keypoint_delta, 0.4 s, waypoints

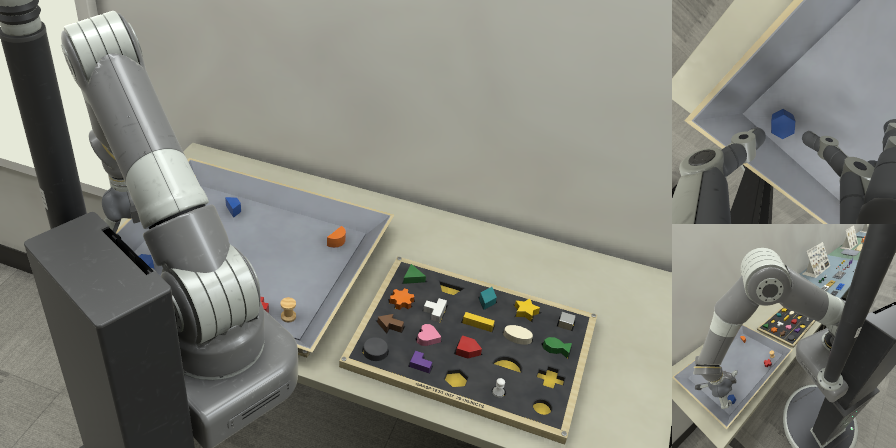R -396 1161 1320, 4 100 1, 93 -4 37, 49, tips 0 -37 176, 30 124 157, 0 35 178, -30 121 160. Base. Camera 2042, 1 64 77, 100 -2 0

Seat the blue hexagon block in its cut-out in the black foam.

R501520501493499498501501502t500502500i500500500m500499500r500504496 B500500500
